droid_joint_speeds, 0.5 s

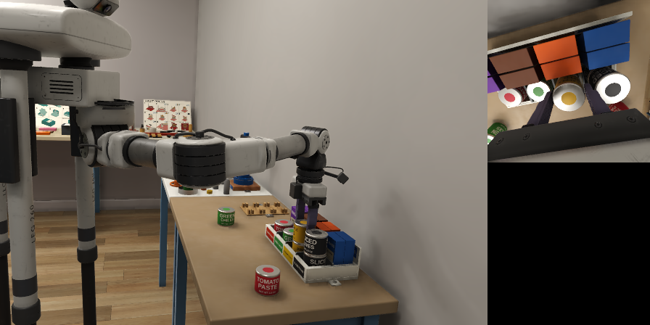R joints 47 93 -87 102 -86 92 -144, 745 37 99, -1 0 -100, 32 -95 0, 58. Torso joints 602. Base. Camera 621 -958 452, -4 98 -20, 100 6 6

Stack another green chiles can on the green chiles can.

[0.00, 0.06, 0.07, -0.01, 0.07, 0.06, 0.00, 0.47, 0.000, 0.000, 0.000, 0.000]
